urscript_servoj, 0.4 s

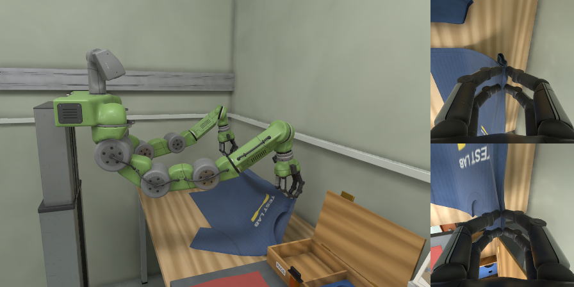R joints 10 52 32 41 127 142 114, 715 -298 221, 26 0 -97, 96 2 26, 0, tips 18 -9 145, 18 7 144, -18 8 145, -18 -8 144. L joints 11 48 39 37 128 141 -64, 706 308 219, 26 0 -97, 97 2 26, 3, tips 18 11 145, 18 -8 144, -18 -9 144, -18 9 144. Torso joints 619. Base. Camera 84 -1196 650, 32 92 -22, 94 -33 2
servoj([0.1771, 0.9071, 0.5564, 0.7241, 2.2186, 2.4864, 1.9920]) # right
rq_move(254) # right
set_thumb([0.018, -0.009, 0.145]) # right
set_index([0.018, 0.007, 0.144]) # right
set_middle([-0.018, 0.008, 0.145]) # right
set_ring([-0.018, -0.008, 0.144]) # right
servoj([0.1977, 0.8442, 0.6866, 0.6385, 2.2425, 2.4639, -1.1113]) # left
rq_move(249) # left
set_thumb([0.018, 0.011, 0.145]) # left
set_index([0.018, -0.008, 0.144]) # left
set_middle([-0.018, -0.009, 0.144]) # left
set_ring([-0.018, 0.009, 0.144]) # left
set_torso([0.619])
set_base([0.000, 0.000, 0.0000])

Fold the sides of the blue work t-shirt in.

servoj([0.1817, 0.9369, 0.5656, 0.7268, 2.2243, 2.4967, 1.9879]) # right
rq_move(255) # right
set_thumb([0.018, 0.012, 0.133]) # right
set_index([0.018, -0.022, 0.126]) # right
set_middle([-0.018, -0.022, 0.125]) # right
set_ring([-0.018, 0.022, 0.125]) # right
servoj([0.1997, 0.8655, 0.7034, 0.6465, 2.2479, 2.4719, -1.1123]) # left
rq_move(255) # left
set_thumb([0.019, -0.011, 0.133]) # left
set_index([0.018, 0.021, 0.127]) # left
set_middle([-0.018, 0.020, 0.127]) # left
set_ring([-0.018, -0.021, 0.126]) # left
set_base([0.000, 0.000, -0.0001])
